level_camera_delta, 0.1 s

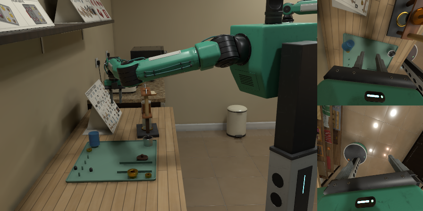R 754 206 1879, 0 100 0, 90 0 44, 110. L -248 458 1646, 0 100 -1, 100 0 5, 35. Camera 1555, -1 29 96, 100 3 0

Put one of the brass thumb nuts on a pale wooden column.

R500500500500500500500 L458525463501501500500
